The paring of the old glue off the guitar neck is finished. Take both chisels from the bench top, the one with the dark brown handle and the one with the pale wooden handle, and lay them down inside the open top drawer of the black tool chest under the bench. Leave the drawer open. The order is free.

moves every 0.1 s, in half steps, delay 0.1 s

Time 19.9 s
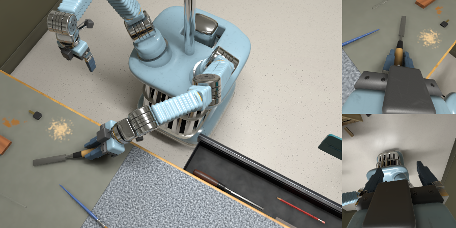C565 R404799439500600500414500551094e428767510 L421784347420557481484510598026e518792405

L526474510497478501500e547472515
L536468513497472501500e554464523
L544466515497466501500e550458537
L548466517497464501500
L547468519497464501500
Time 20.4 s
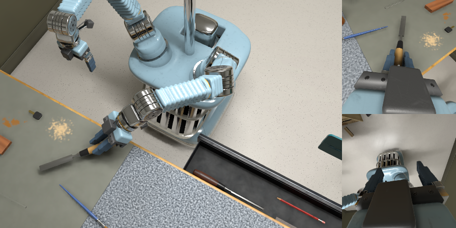C565 R404799439500600500414500551094e428767510 L430778349427557461461512591026e532782413

L549470518497462501500
L552474517498462499500
L554476518500462500500
L556480519499462502500
L558482519497464501500
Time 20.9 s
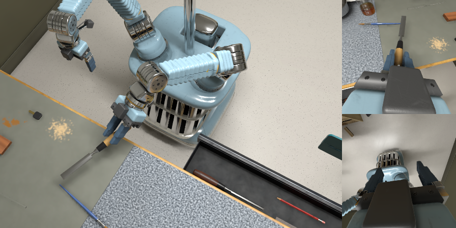C565 R404799439500600500414500551094e428767510 L442772353443556440434513574026e538774424

L560486520498464499500
L560490520498462499500
L560492520497462501500
L562492521497462501500
L563494519499462502500
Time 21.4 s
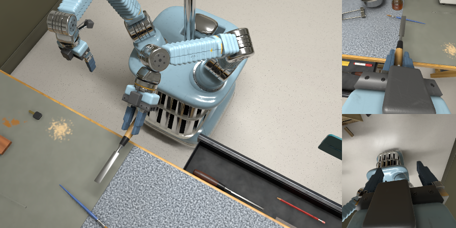C565 R404799439500600500414500551094e428767510 L459769358469553421411514544026e544769436

L563498519499462502500
L564502517500464500500
L564504517498464499500
L565506515500462500500
L565508515500462500500
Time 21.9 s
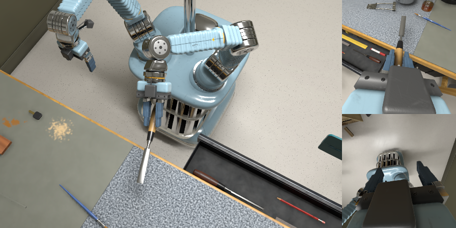C565 R404799439500600500414500551094e428767510 L476770363497552415402513511026e547768440

L564512513500462500500
L563516510502462501500
L564524508502462501500
L563528505502462501500
L562534500503462502500
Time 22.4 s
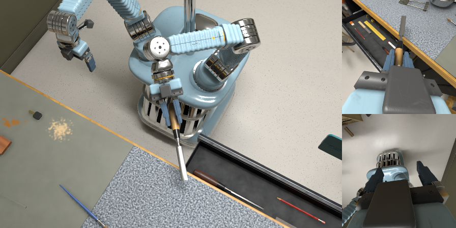C565 R404799439500600500414500551094e428767510 L492774365523552418403512480026e549768441

L562542495505462503500
L560552490505462503500
L560558487505464503500
L556566481507464504500
L557574476509464505500
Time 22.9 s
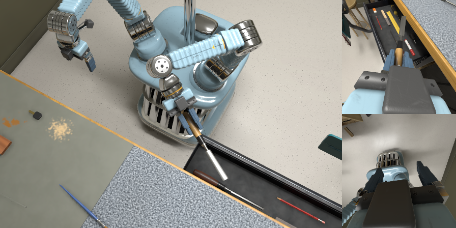C565 R404799439500600500414500551094e428767510 L509789362550556434417511446026e549769438

L553580470509464505500
L552584467509464505500
L549586465509466505500
L547586464508468507500
L544582465506470506500
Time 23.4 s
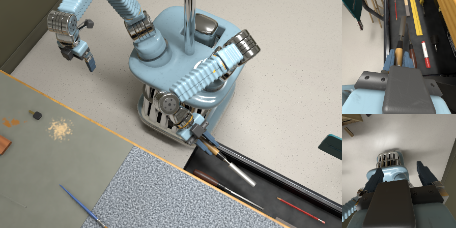C565 R404799438500600500414500551094e428767510 L523812353565564459438514423026e545773428

L540578469507472504500e491528447
L526566478505480503500
L513552489503488502500
L504534497
L501524503
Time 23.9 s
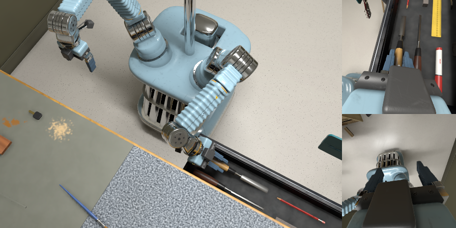C565 R404799438500600500414500551094e428767510 L530830347570567475454516413026e543778419

L499516502
L499512502
hold
hold
L500498500500500500500
